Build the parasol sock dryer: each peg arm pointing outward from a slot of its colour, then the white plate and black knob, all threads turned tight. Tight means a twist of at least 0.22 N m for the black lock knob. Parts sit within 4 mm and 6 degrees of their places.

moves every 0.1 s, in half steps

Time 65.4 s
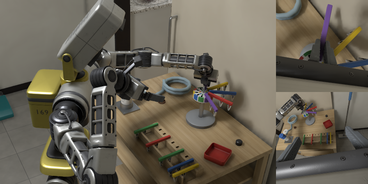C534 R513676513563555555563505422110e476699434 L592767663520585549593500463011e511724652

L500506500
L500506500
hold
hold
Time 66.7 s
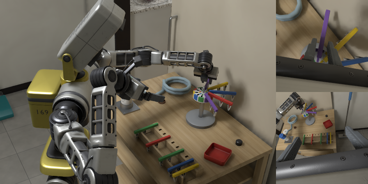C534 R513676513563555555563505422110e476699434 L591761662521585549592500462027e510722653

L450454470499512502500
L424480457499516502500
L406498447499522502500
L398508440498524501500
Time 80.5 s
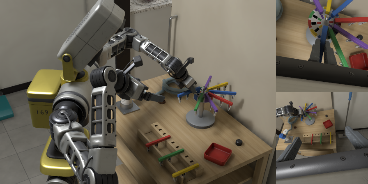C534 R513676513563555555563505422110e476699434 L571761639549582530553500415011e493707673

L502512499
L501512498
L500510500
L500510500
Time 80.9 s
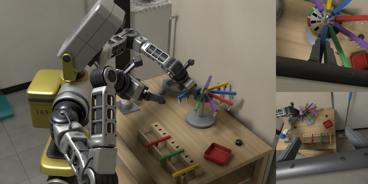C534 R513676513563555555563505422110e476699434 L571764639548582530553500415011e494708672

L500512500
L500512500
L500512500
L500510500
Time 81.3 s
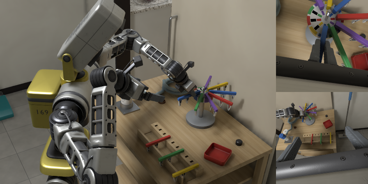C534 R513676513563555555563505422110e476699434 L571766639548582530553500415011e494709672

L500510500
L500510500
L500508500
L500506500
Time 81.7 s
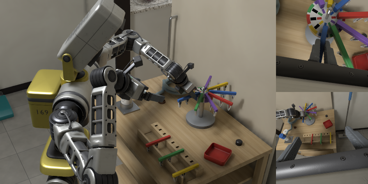C534 R513676513563555555563505422110e476699434 L571768639548582530553500415011e494710672

hold
hold
L500504500500500500510
hold
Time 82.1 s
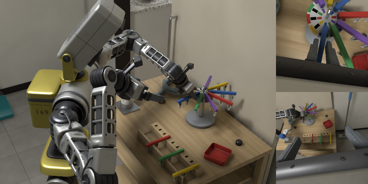C534 R513676513563555555563505422110e476699434 L571769639549582530553500415021e494710672

hold
hold
L500498500
L500488500
L500476500
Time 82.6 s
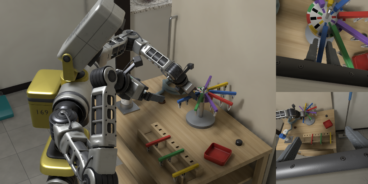C534 R513676513563555555563505422110e476699434 L571768639549582530553500415021e494710672

L499458496
L499442489500500500506
L497454470
L492482444e531494477
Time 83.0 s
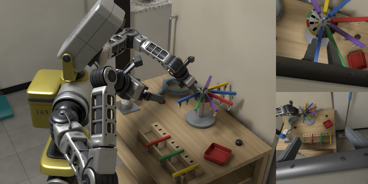C534 R513676513563555555563505422110e476699434 L571758635549582530552500415027e495707671

L488508418e544498466
L487526399
L485534391500502500500
L484538388
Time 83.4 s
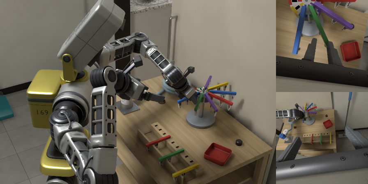C534 R513676513563555555563505422110e476699434 L569762615549582530552500415027e507709661

L482536388
L484534388500502500500
L484536388e547522409
L484536388
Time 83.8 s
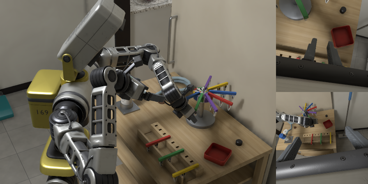C534 R513676513563555555563505422110e476699434 L565770590549582530551500414027e519715643

L482534388498502499500
L482534388
L484536388499502502500
L484536388
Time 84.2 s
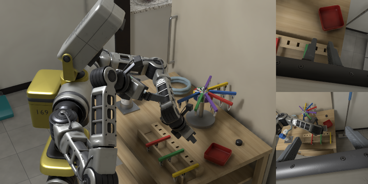C534 R513676513563555555563505422110e476699434 L562778566549582529550500414027e524722620

L486540403500502500500
L489548425
L493548455498502499500
L497538481
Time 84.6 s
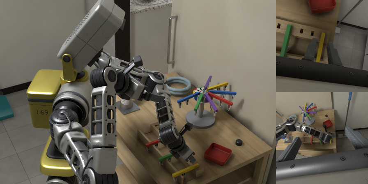C534 R513676513563555555563505422110e476699434 L560787549549582529550500413027e522728603

L499524496
L500510500
hold
hold
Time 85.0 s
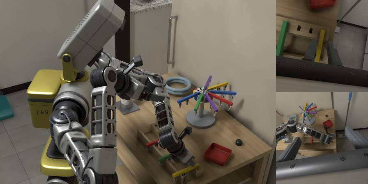C534 R513676513563555555563505422110e476699434 L560790548550582528549500413027e522729602

L501510502
L501524502
L499538502
L498544499501500498500
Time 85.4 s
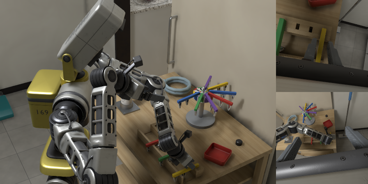C534 R513676513563555555563505422110e476699434 L560797549550582528549500413027e521731602

L500538500
L500524500500502500473
L500512500
hold
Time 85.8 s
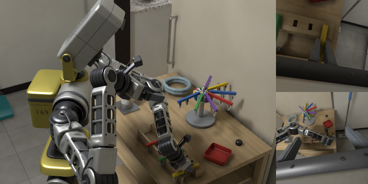C534 R513676513563555555563505422110e476699434 L560801549550582528549500413011e520734601

hold
L500500500
L500488500
L500470500
L501442502
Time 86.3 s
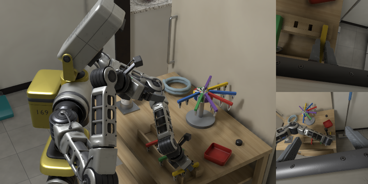C534 R513676513563555555563505422110e476699434 L560798548550582528549500413011e520733601

L501424511
L504426534500504500500
L504438563500508500500
L506442586500512500500e511454602
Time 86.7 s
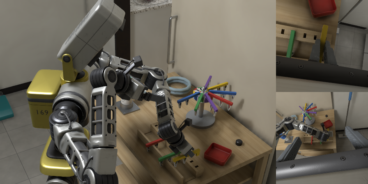C534 R513676513563555555563505422110e476699434 L560783556551582526546499411011e524725612

L507440601502514501500
L508440605502514501500
L508440605500514500500
L509440608500514500500
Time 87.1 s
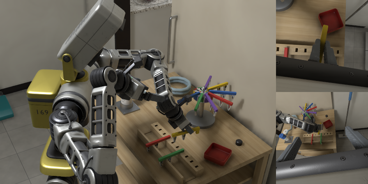C534 R513676513563555555563505422110e476699434 L561769578554582520536499407011e521715638

L509442608502514501500
L507444607502516501500
L509450610500516500500
L509458614500518500500e411470597
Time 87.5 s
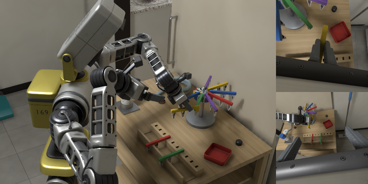C534 R513676513563555555563505422110e476699434 L563757602556582514524500403011e506707662

L508468618500520500500e401474586
L506478619500522500500
L508488620500522500500
L508496618502524501500
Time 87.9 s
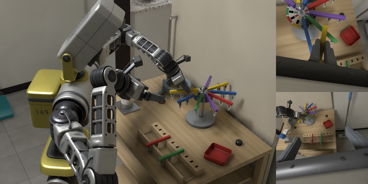C534 R513676513563555555563505422110e476699433 L564752628557582504508499400011e483704678

L510504612502524501500
L514520588500520500500
L519536561500514500500
L519540532
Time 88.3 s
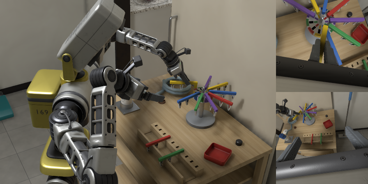C534 R513676513563555555563505422110e476699433 L567756647557582496494499400011e471704683

L516532510
L508518500
L502506501
hold
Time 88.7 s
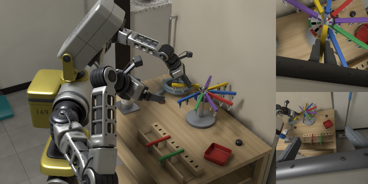C534 R513676513563555555563505422110e476699434 L569760649557582496493500400011e473705682

hold
L500502500500502500500
L501504498
L499508498
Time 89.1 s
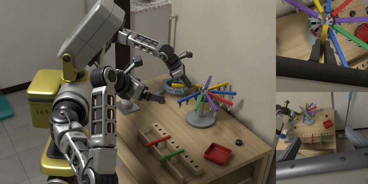C534 R513676513563555555563505422110e476699434 L569761649557582495492500400011e473705682

L499512498
L501512498
L500510500
L500510500
